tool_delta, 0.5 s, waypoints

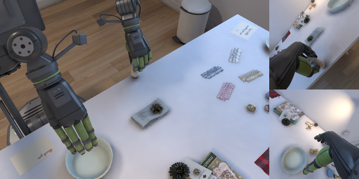R -137 505 288, 0 100 0, 61 0 -79, 96, tips 15 -12 123, 21 106 124, 4 106 125, -13 107 122, -28 104 102. L -4 663 646, 0 100 0, -39 0 92, 24, tips 15 -27 124, 21 -65 125, 4 -66 126, -12 -60 122, -28 -61 110. Camera 1484, 0 78 62, 100 1 0

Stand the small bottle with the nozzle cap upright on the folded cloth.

R500500500 L512446464500500500486t501489498i500507498m500504498r500499500l500499500
